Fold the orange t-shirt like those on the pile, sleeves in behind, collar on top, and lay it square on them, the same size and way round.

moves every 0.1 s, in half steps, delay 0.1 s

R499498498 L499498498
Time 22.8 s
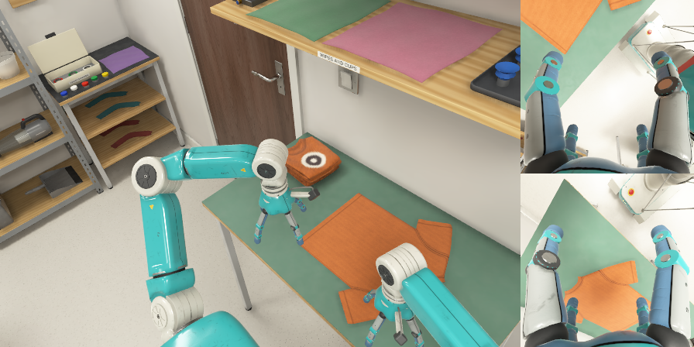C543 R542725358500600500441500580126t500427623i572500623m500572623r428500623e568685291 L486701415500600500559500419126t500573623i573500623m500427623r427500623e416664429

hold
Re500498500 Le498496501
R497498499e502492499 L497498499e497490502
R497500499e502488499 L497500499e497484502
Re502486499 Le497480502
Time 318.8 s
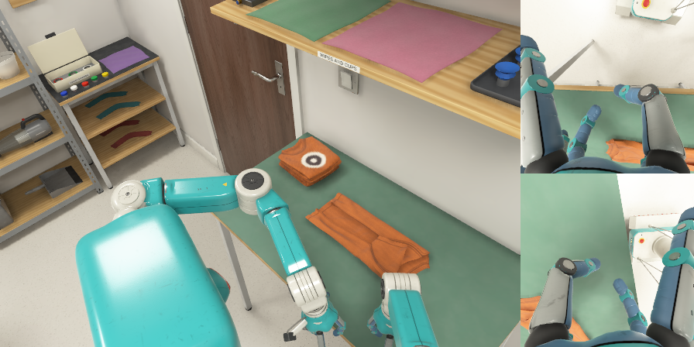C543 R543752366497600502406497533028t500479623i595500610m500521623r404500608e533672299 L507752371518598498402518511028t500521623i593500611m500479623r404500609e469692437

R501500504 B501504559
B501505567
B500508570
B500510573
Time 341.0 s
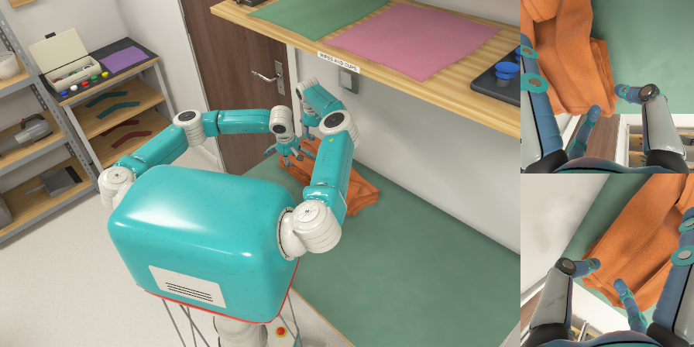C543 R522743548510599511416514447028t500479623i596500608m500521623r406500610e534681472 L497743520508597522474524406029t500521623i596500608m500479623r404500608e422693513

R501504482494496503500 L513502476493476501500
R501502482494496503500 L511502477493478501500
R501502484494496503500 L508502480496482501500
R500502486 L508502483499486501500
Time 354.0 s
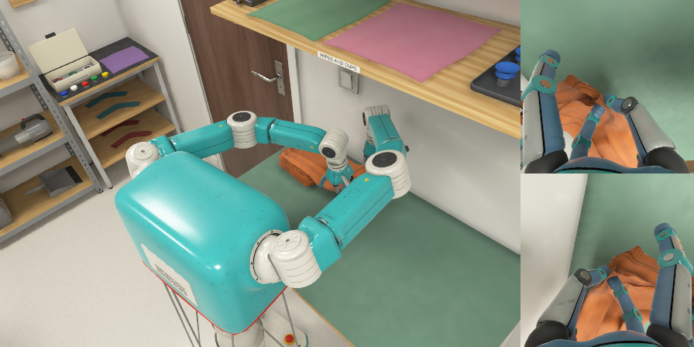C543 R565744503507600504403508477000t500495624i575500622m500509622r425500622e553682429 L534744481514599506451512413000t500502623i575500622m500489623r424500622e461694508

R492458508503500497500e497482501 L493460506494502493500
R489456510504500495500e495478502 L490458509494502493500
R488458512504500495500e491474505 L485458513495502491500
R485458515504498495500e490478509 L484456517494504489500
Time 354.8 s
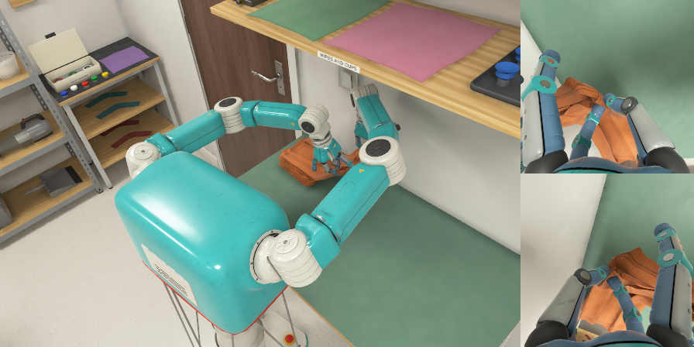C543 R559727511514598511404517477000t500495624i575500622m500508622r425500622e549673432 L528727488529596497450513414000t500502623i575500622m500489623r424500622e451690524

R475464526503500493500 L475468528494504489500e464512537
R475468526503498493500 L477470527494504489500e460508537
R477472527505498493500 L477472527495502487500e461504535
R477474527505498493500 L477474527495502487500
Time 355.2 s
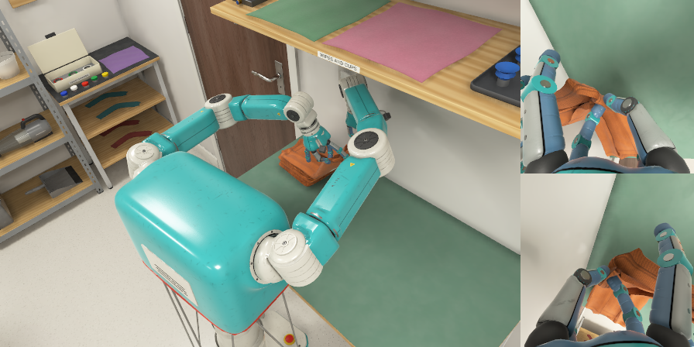C543 R555721517519597514405522477000t500495624i575500622m500508621r425500622e543670437 L524721495538592492449514415000t500502623i575500622m500489623r424500622e442691532

R477476527505498493500 L476478529496502489500
R477478527505498493500 L475480528496502489500
R477480527505498493500 L477482527496502489500
R478482525502498494500 L478484525498502490500
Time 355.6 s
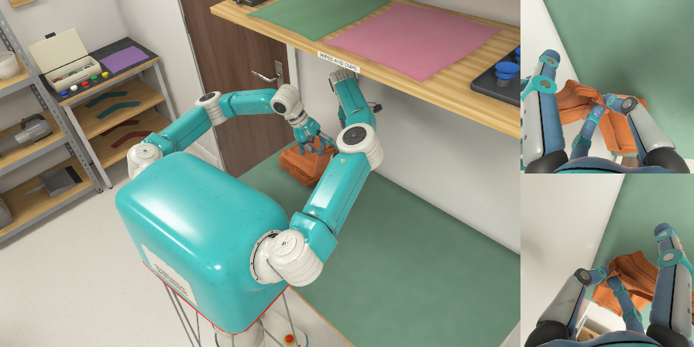C543 R550716523523596517407527476000t500495624i575500622m500508621r425500622e537669442 L519717501545588489449515415000t500502623i575500622m500489623r424500622e434693538

R480486522502498494500 L481486524497502492500
R482488521 L482488521497502492500
R486488518503498497500 L484490517496502494500
R487490514 L487492514498502495500
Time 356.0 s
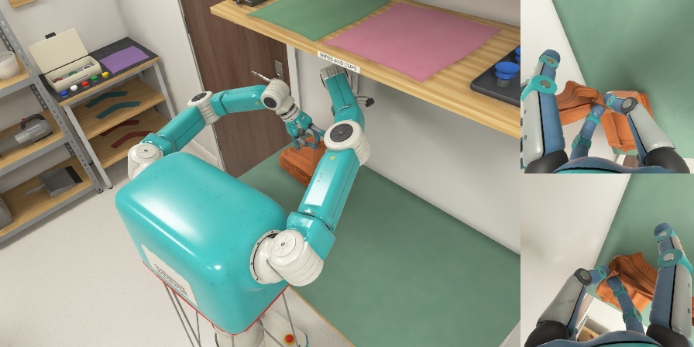C543 R546714528526595519408530475000t500495624i575500622m500508621r425500622e530669446 L515715506550585486449516416000t500502623i575500622m500489623r424500622e427694542

R493494506501500498500 L492494508
R496498500501500498500
hold
hold
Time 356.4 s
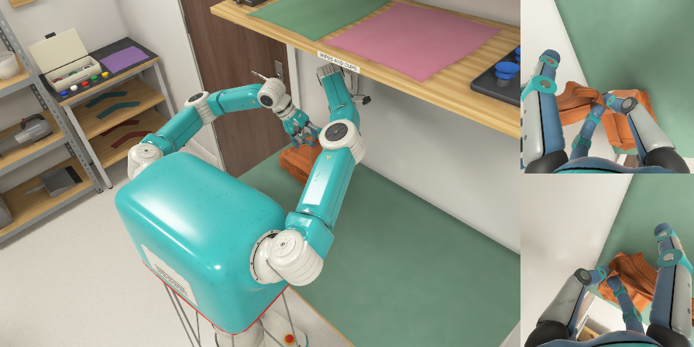C543 R546714529527594519408531475000t500495624i575500622m500508621r425500622e529669446 L515714507551585486449517416000t500502623i575500622m500489623r424500622e426695543

hold
hold
hold
hold
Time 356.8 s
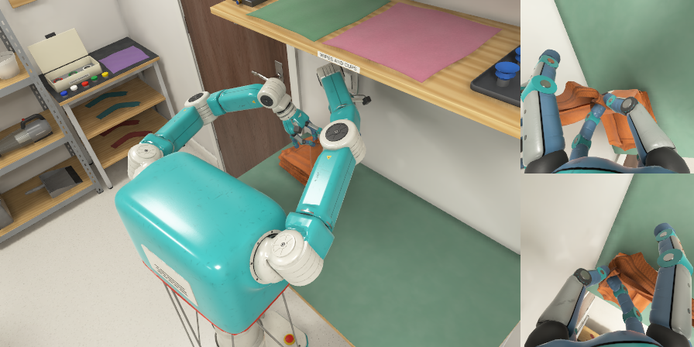C543 R546714529527594519408531475000t500495624i575500622m500508621r425500622e529669446 L515714507551585486449517416000t500502623i575500622m500489623r424500622e426695543

R501496498
R502496496 L502496496 B500500501
R502496496 B500500503
R502496496500502500500 L502498496 B500500506
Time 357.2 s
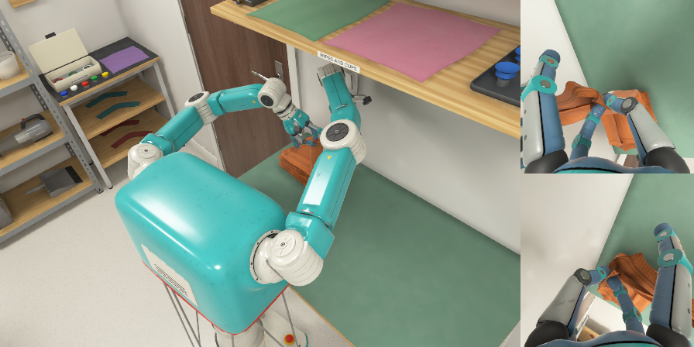C543 R546714529527594519408531475000t500495624i575500622m500508621r425500622e529669446 L515714507551585486449517416000t500502623i575500622m500489623r424500622e426695542

R502496495 L500498496500502500500 B500500508
R504496491500502500500 L501496492 B500500510
R508498488500502500500 L506496492500502500500 B500501512
R508498486500502500500 L509498491500504500500 B500501514
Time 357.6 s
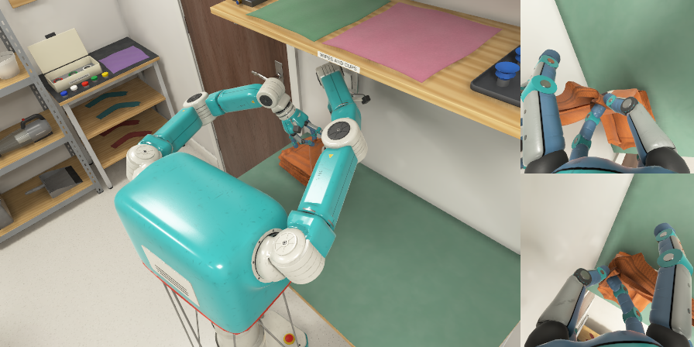C543 R545714530526595520408531474000t500495624i575500622m500508621r425500622e531669447 L514714508551585486450517415000t500502623i575500622m500489623r424500622e424694541

R511496485500504500500 L510498489 B500502515
R516496481500506500500 L513496486501504498500 B500502516
R520496477500506500500e524488483 L514496485501506498500 B500503517
R522498475500506500500 L515496483500508500500 B500504518
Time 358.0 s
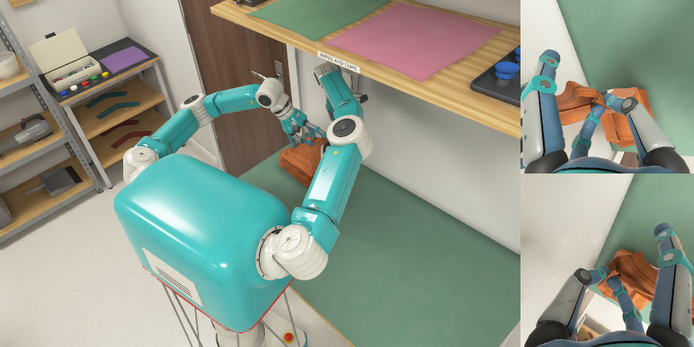C543 R543714531526595520409531473000t500495624i575500622m500508621r425500622e535667448 L513714508552585487451517415000t500502623i575500622m500489623r424500622e422694539

R522496475500506500500 L517496482500508500500 B500505520
R523498474500508500500 L519498481500506500500 B500505521
R525496473500508500500 L520498481500506500500 B500506522
R527496470500508500500 L522496478500508500500 B500507523
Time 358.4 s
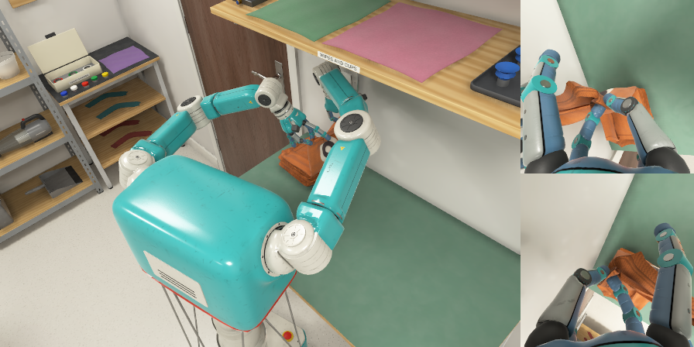C543 R543714532526595520409531472000t500495624i575500622m500508621r425500622e540666450 L512714509552585487452517414000t500502623i575500622m500489623r424500622e420694535

R529496468500508500500 L522496479500508500500 B500508523
R530498467500508500500 L522498476501510498500 B501509524
R532498466500508500500 L523498476501510498500 B501510526
R530498467500510500500 L523496477500508500500 B501511525
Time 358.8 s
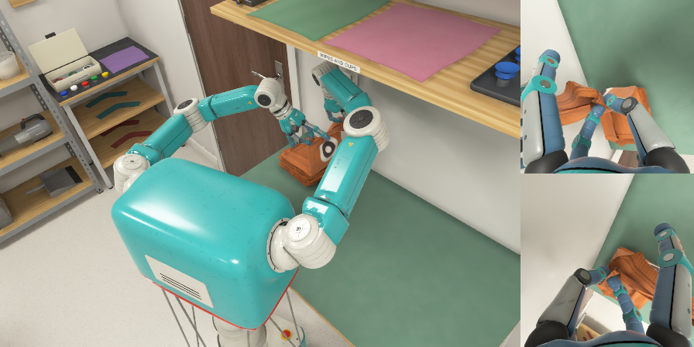C543 R542714532526595520409531472000t500495624i575500622m500508621r425500622e546664451 L512714509552584487452517414000t500502623i575500622m500489623r424500622e418693531

R533496464500510500500e530486472 L525496476500508500500 B502512526
R532496464500510500500 L523496475500510500500 B503513527
R531496466500510500500 L525498477500510500500 B503514525
R534498463500510500500 L528498474500510500500 B503515523
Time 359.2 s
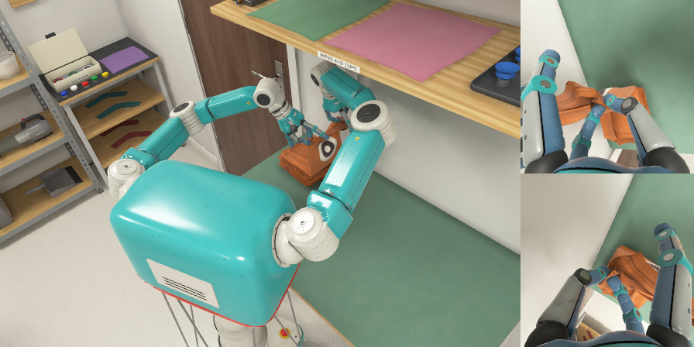C543 R541714533526594520409531472000t500495624i575500622m500508621r425500622e550662453 L511714509552585488452517414000t500502623i575500622m500489623r424500622e416692526

R538496461500510500500 L529496472501510498500 B503516523
R534496461500510500500 L525496474501510498500 B503517523
R531498466499508499500 L524498476500508500500 B503518521
R531498466499508499500 L525496476500508500500 B503519520
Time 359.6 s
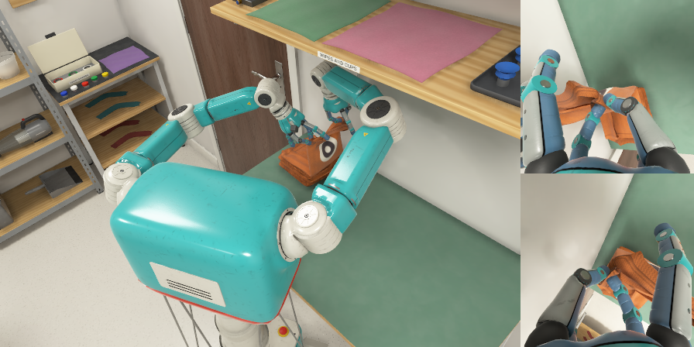C543 R541714532526594521409531472000t500495624i575500622m500508621r425500622e555661454 L511714509552585488452517414000t500502623i575500622m500489623r424500622e415692522

R532496467500510500500 L523496475500510500500 B503520519
R529496467500510500500 L521496476500508500500 B503521518
R524496470500508500500 L520496478500508500500 B503522517
R523498472500506500500 L520496481501508499500 B502523515
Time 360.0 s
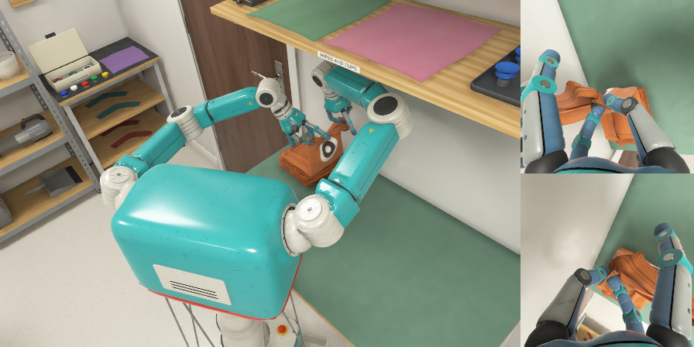C543 R542714532526594520409531472000t500495624i575500622m500508621r425500622e559661456 L512714509552585487452517414000t500502623i575500622m500489623r424500622e415691518

R524496472500506500500e518492478 L518498481501506499500 B502523513
R521496473500506500500 L515498481500506500500 B502524515
R515496481500506500500 L511496488 B502525512
R515498484500506500500 L511496488500504500500 B502525510
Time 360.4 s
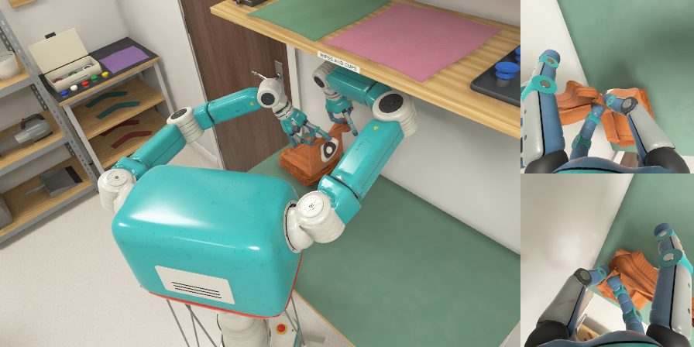C543 R543714531526594520409531473000t500495624i575500622m500508621r425500622e563659456 L513714508552585487451517414000t500502623i575500622m500489623r424500622e416690514

R514496483500504500500 L511496485500504500500 B502526508
R513496484500504500500 L510498487500504500500 B502526505
R511496485 L508498491502504499500 B502526504
R508498488500502500500 L506498492
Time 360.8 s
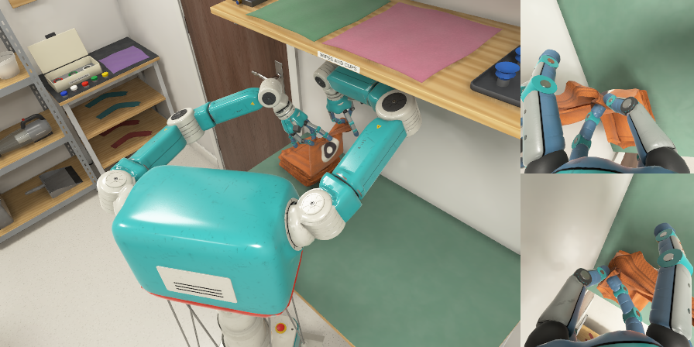C543 R544714530526594520408531474000t500495624i575500622m500508621r425500622e565659456 L514714508552585486450517415000t500502623i575500622m500489623r424500622e417690513

R505496491500502500500 L503496495500502500500
R504496492500502500500 L503496495
hold
R502498499 L500498497
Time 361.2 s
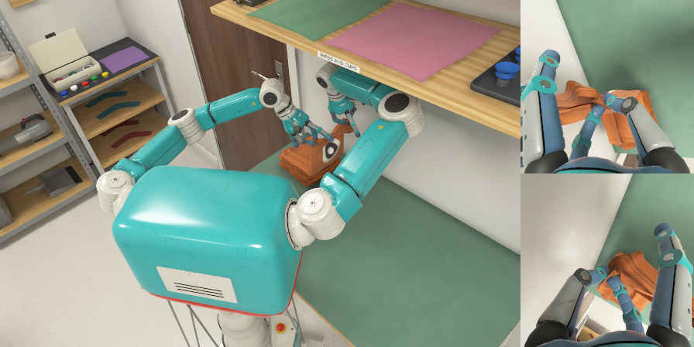C543 R545714529526595519408531475000t500495624i575500622m500508621r425500622e566659455 L515714507552584486449517416000t500502623i575500622m500489623r424500622e418690512

hold
hold
hold
B500500500
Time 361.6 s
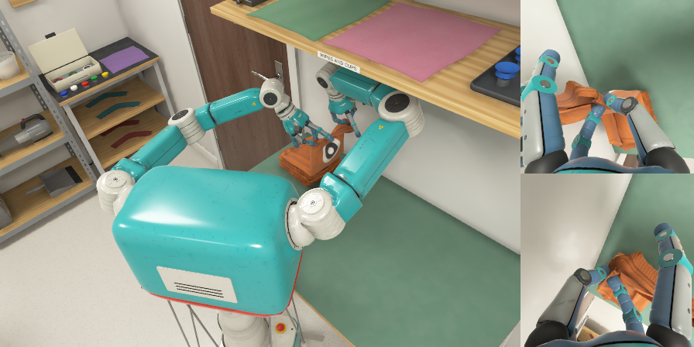C543 R546714529526595519408531475000t500495624i575500622m500508621r425500622e566659455 L515714507552584486449517415000t500502623i575500622m500489623r424500622e418690512

R497496500 L498498501
R491496505499500498500 L494496505
R490498513 L489496512499500498500
R488500517496502498500 L486498517497502497500
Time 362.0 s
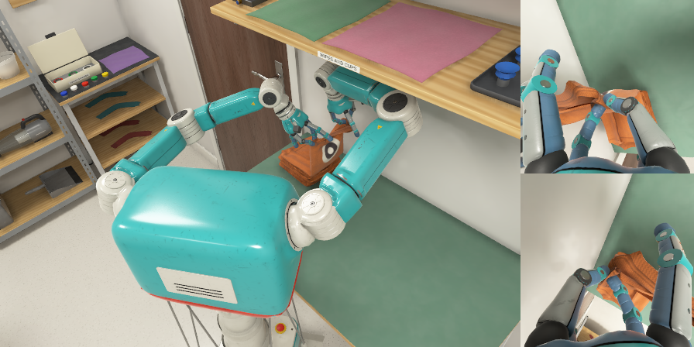C543 R544714530527595518408531475000t500495624i575500622m500508621r425500622e564659457 L513714508552584486450517415000t500502623i575500622m500489623r424500622e416690513

R486498517495502497500 L484498518497502497500
R483496520495500497500 L484498518497500497500
R481498524495500497500 L482500523497500497500
R479500528495502497500 L481502527497502497500
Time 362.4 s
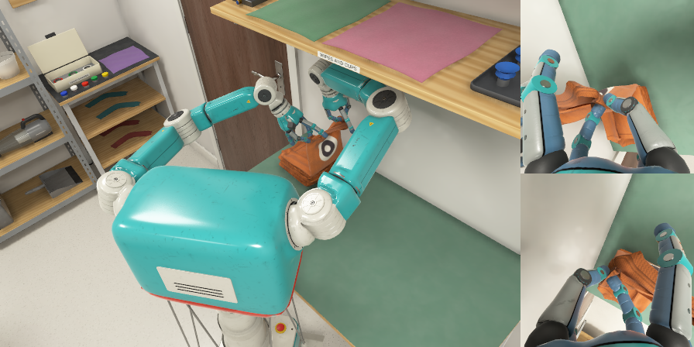C543 R541714535529595514409532474000t500495624i575500622m500508621r425500622e558660463 L510715513554583484449516415000t500502623i575500622m500489623r424500622e412692515

R479502528493502495500 L479502528497502497500
R477502529493502495500 L477502529497500497500
R477502529493500495500 L477502529497500497500
R476504530496500495500 L476504530496500495500
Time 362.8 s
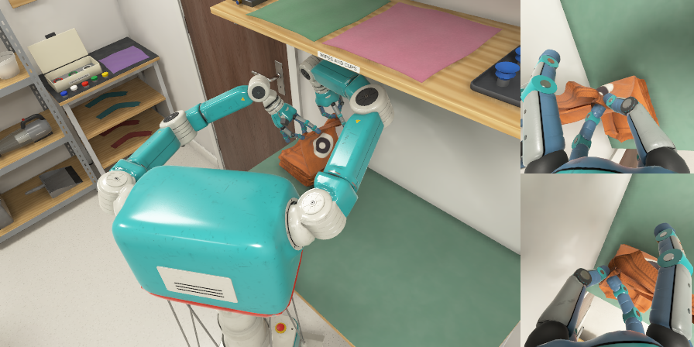C543 R536715542532594508409533473000t500495624i575500622m500508621r425500622e549663471 L506716520556581481449516415000t500502623i575500622m500489623r424500622e408694517

R476508530499500496500 L476510530498500494500
R476512530502500496500 L476514530
R475516529505500496500 L474516532499500496500
R475520529505500496500 L475518529499500496500
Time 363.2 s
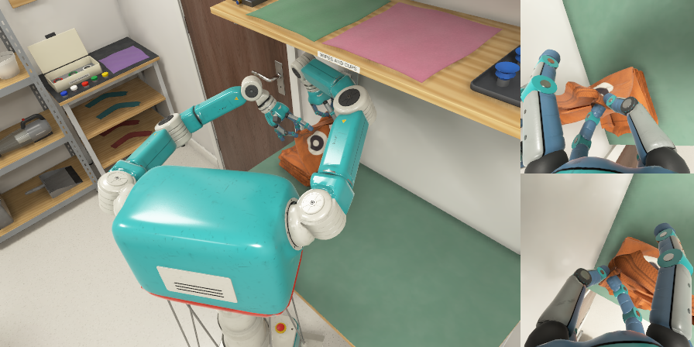C543 R532718548534594508410535474000t500495624i575500622m500508621r425500622e542665476 L501718526558579480449516415000t500502623i575500622m500489623r424500622e404697518

R476522528 L476522528499500496500
R478524526503498497500 L479524525499500496500
R481524524505498496500 L481524524
R484524521 L482524523502498499500
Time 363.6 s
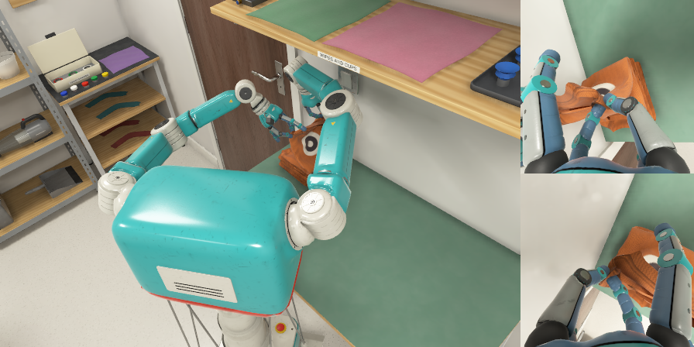C543 R527724555537592511411538474000t500495624i575500622m500508621r425500622e532671481 L496724533561577479450517415000t500502623i575500622m500489623r424500622e398702519

R484524518504500499500 L484524518504498499500
R486524517507500499500 L487524516
R487524516 L486526514504500502500
R487522513504498499500 L487524513506500501500
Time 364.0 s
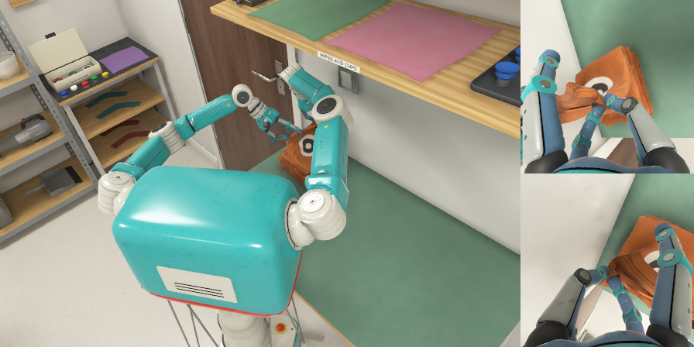C543 R524730559537592514411539475000t500495624i575500622m500508621r425500622e527676483 L493730537561577482451519415000t500502623i575500622m500489623r424500622e395705519

R488522510504498499500 L489522512
R492520509504500499500 L492520509503498500500
R494518508504500499500 L492518506
R492514506 L494514505
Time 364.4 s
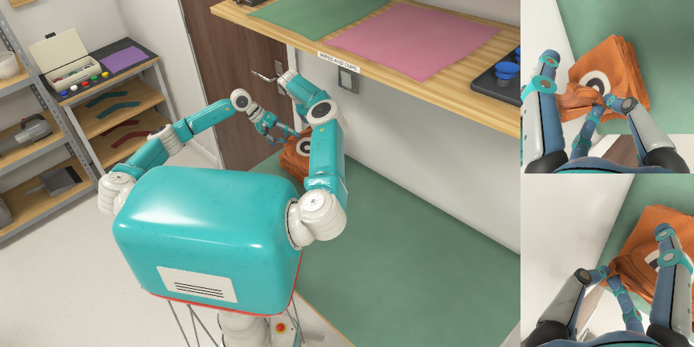C543 R522735562538591516412541476000t500495624i575500622m500508621r425500622e524680484 L491736539561578484451521415000t500502623i575500622m500489623r424500622e393708519

R495510504 L495510504502500499500
hold
hold
hold
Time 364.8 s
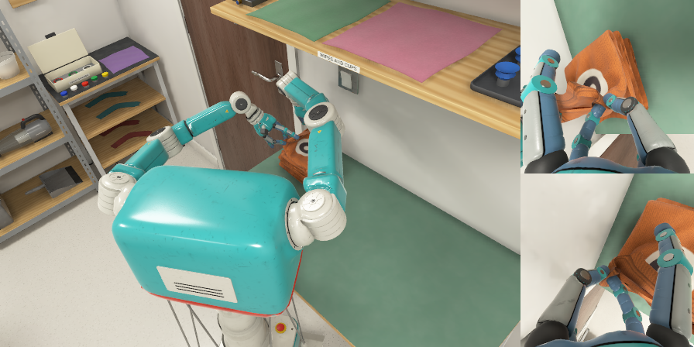C543 R521737562538591517412541476000t500495624i575500622m500508621r425500622e522681484 L490737540561578484451521415000t500502623i575500622m500489623r424500622e393709519

hold
R502490493e509486498 L503490495e502500499
R505484488 L507484489501500502500e507496499
R508478485498500501500 L508478485
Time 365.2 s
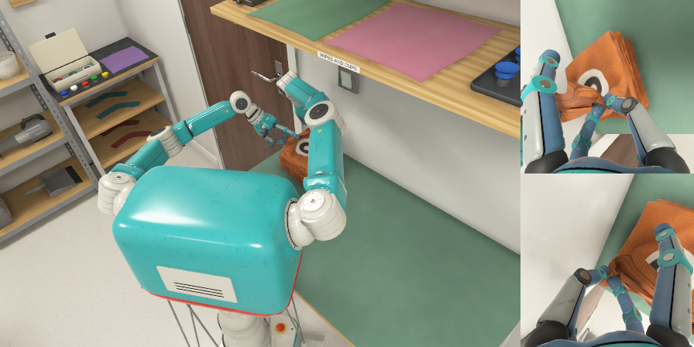C543 R522736561538591517412541476000t500495624i575500622m500508621r425500622e524679484 L491736539561578485451521415000t500502623i575500622m500489623r424500622e393708519

R512474483496500501500 L509476482498500501500
R513472481 L512474480498500501500
R513470478497500500500 L515470477
R516468476496502501500 L515468474500500503500
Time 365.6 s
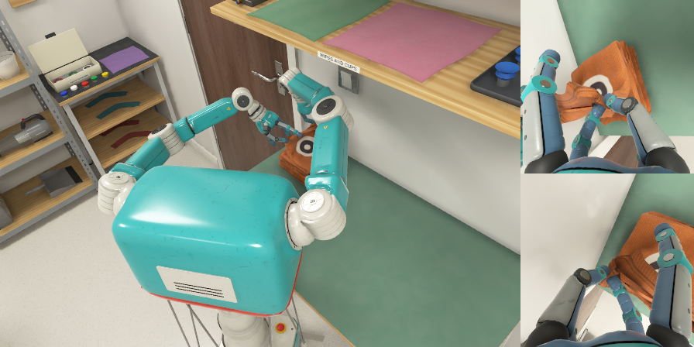C543 R525730558537592515412540475000t500495624i575500622m500508621r425500622e530674482 L494731536560578484451521415000t500502623i575500622m500489623r424500622e395705519

R515466474496502501500 L515468474
R517464473496500501500 L518466472498502501500
R520464471496500501500 L520466471497502503500
R523462468494502502500 L520462468500500503500
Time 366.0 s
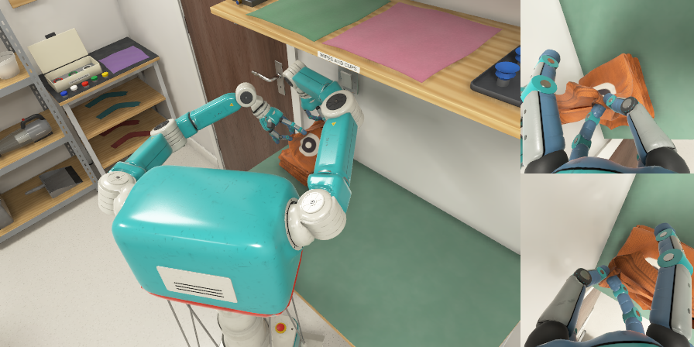C543 R528724552537592512411539474000t500495624i575500622m500508621r425500622e536669479 L498724530559579483450518415000t500502623i575500622m500489623r424500622e399701519

R521460466495502504500 L520460468501500504500
R521460466497500503500 L521460466501500504500
R523462468498500504500e532470476 L523462465501500504500
R524468467498500504500 L523468465501500504500
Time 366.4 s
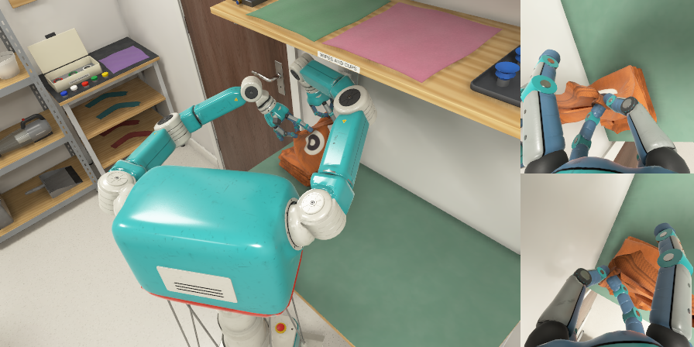C543 R533716545534593509410536474000t500495624i575500622m500508621r425500622e544663474 L502717523556581483450517415000t500502623i575500622m500489623r424500622e405695518

R523476465497500503500 L523476465
R523488465497500503500 L523488465501500504500
R521494466 L521494466
R521498466498502501500 L521498466503500503500
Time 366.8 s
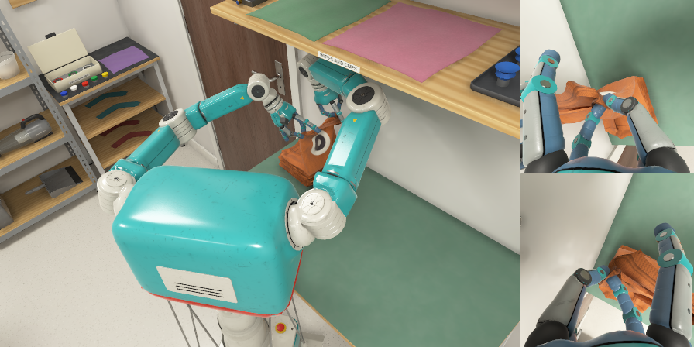C543 R538713538533594508410534473000t500495624i575500622m500508621r425500622e551660468 L507714516554583484449516415000t500502623i575500622m500489623r424500622e410692516

R520500468 L520500468
R518502472498500501500 L520502471501500502500
R518504475 L517502473501500502500
R515504477498500501500 L514502476501500502500
